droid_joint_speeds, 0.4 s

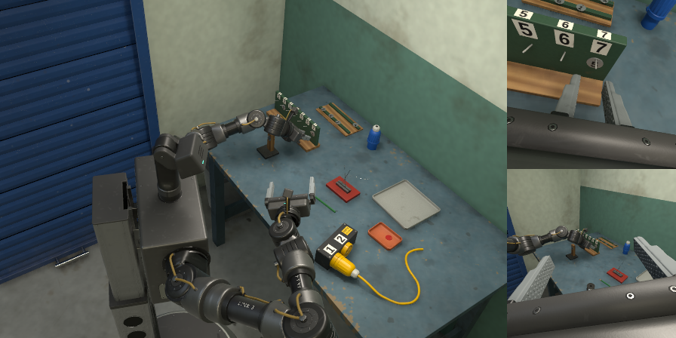R joints 125 48 -107 144 0 -22 -84, 400 -19 449, 34 94 -7, 90 -30 31, 110. L joints 26 51 -6 86 -42 -48 -106, 654 601 80, 75 29 -60, 36 -93 0, 31. Torso joints 684. Base. Camera 43 -1031 1531, 17 70 -69, 98 -21 3

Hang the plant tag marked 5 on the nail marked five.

[0.00, 0.00, 0.00, 0.00, 0.00, 0.00, 0.00, 0.00, 0.01, -0.01, -0.05, -0.05, 0.15, 0.05, -0.10, 0.72, 0.000, 0.000, 0.000, 0.000]
